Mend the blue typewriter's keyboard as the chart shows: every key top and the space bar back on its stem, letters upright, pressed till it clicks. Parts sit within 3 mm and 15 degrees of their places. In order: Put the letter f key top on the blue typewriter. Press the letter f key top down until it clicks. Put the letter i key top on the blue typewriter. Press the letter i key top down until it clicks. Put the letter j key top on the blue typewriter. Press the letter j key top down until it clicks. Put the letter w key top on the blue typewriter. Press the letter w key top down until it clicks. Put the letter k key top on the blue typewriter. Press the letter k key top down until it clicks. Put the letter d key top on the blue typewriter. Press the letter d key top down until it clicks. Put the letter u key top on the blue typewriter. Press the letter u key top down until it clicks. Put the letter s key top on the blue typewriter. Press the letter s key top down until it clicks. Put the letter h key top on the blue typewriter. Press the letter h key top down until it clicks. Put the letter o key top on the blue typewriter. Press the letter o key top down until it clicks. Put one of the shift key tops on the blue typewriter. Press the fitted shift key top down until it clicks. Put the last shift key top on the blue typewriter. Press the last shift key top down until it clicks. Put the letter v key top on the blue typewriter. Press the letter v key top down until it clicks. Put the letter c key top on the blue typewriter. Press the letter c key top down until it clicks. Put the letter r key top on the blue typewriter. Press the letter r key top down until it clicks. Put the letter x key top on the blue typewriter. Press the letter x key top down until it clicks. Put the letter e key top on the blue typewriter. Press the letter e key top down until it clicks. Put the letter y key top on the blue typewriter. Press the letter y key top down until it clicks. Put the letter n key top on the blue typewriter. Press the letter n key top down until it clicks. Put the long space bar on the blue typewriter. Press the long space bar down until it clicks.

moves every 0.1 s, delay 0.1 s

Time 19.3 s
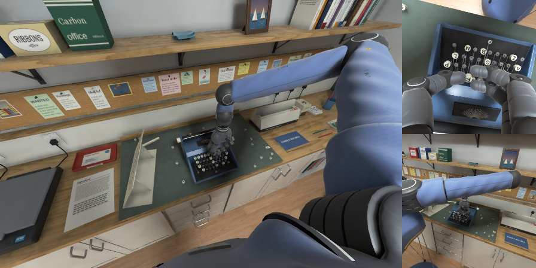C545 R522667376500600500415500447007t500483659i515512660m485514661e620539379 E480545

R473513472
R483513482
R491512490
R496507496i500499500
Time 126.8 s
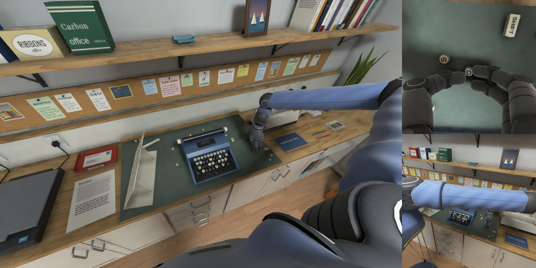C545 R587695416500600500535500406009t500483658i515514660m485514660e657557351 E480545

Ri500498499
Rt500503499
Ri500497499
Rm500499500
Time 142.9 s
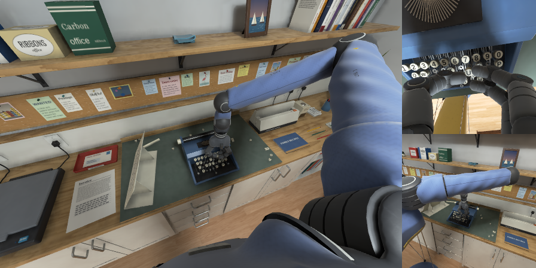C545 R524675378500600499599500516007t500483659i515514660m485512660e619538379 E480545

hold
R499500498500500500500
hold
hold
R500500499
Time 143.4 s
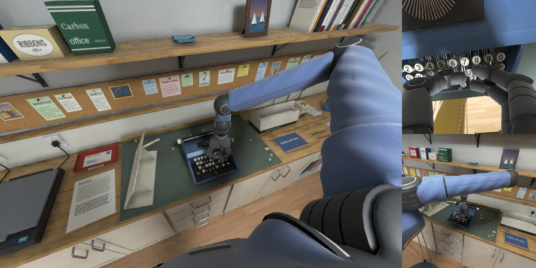C545 R524677378500600500599500517007t500483659i515514660m485512660e620542380 E480545

R500502500
R500502499
R499501499
hold
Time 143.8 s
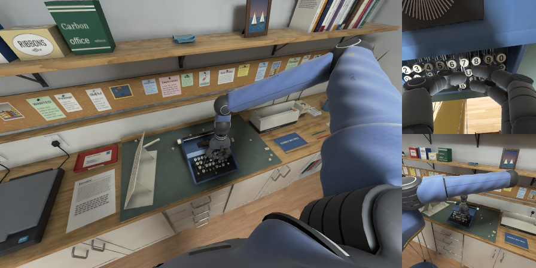C545 R525678378500600500599500517007t500483659i515514660m485512660e620542380 E480545

hold
hold
Ri500499500
Rt500499500i500501500
Rt500498500i500502500m500502500
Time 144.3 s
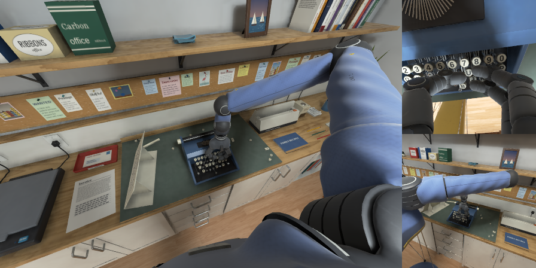C545 R525678378500600500599500517007t500483659i515514660m485512660e620542380 E480545

Rt500496500i500504500m500504500
Rt500495500i500505500m500505500
Ri500506500m500506500
Ri500505500
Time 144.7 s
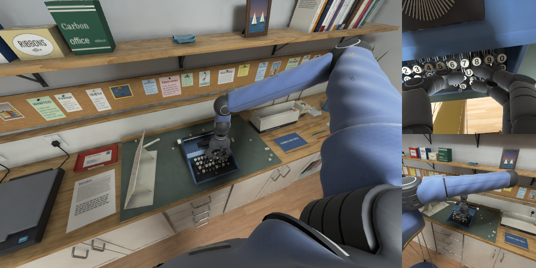C545 R525678378500600500599500517016t500479659i515518660m485517660e620542380 E480545

Ri500504500
hold
Ri500500501
R496495496500500504500
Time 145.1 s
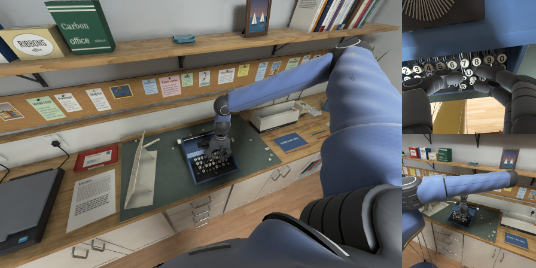C545 R525678378500600500599500517020t500478659i515521660m485520660e620542380 E480545

R491491493499500509500i500499500
R489491492499500510500t500501500i500499500
R491495493499500508500
R494502495499500505500
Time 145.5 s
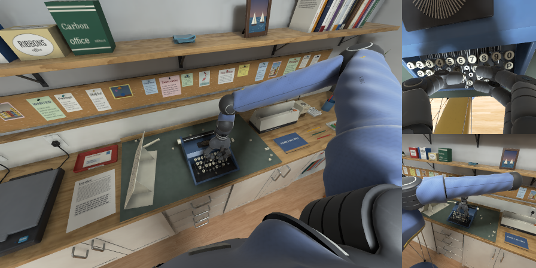C545 R521676376489599498598512517019t500478659i515520660m485520660e627544375 E480545

R496509497
R498509499
R499506499
R499505499
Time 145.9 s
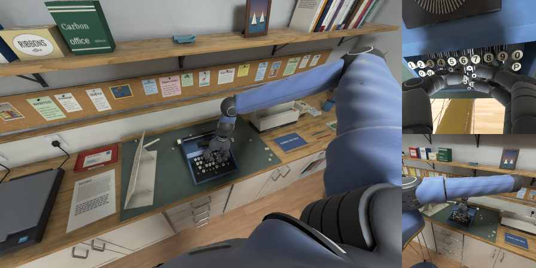C545 R520678376487599498598513517018t500479659i515519658m485520660e628546375 E480545

Ri500502503
Ri500503504
Ri500503505
Ri500504506
R498499499
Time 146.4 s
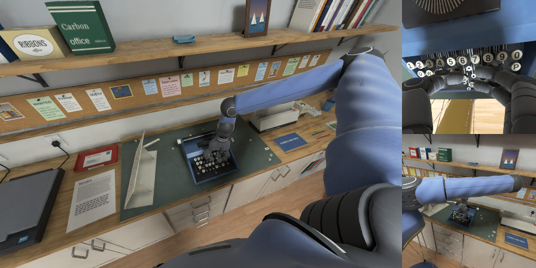C545 R520678376487599499598513516018t500479659i515518657m485520660e628546376 E480545

R498492499i500504507
R498487498500499497500i500504506e491489504
R499484498501500491500i500503503
R506484505501500489500i500499498
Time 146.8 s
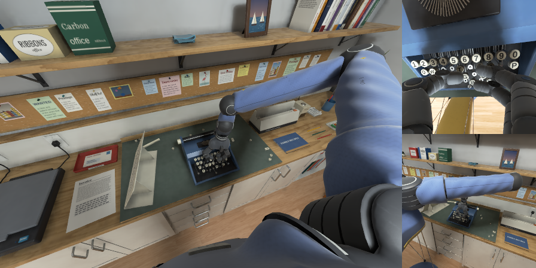C545 R520674376492600499598508517020t500479659i515523664m485520660e623542378 E480545

R519487513501499492500i500498496
R535490524501499496500
R548493532500499498500i500499498e539498475
R554493537500498499500e542498471
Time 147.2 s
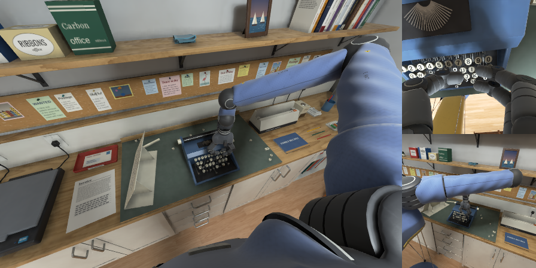C545 R531671383499600500598501518019t500479659i515520660m485520660e626539376 E480545

R554494538e539501471
R553495539501498499500e536504472
R552499538e532506474
R552505538501498499500e526508478
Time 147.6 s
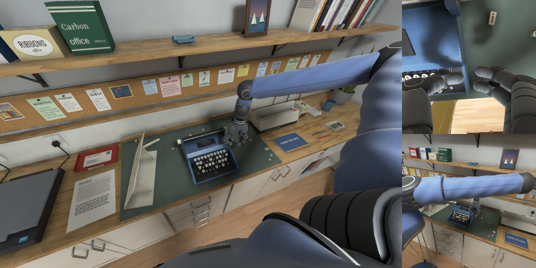C545 R556669402499600500598501521019t500479659i515520660m485520660e645540361 E480545

R552514536e520510483
R551519536501498499500e514511488
R550521536e509510492
R545519532501499500500e508517493
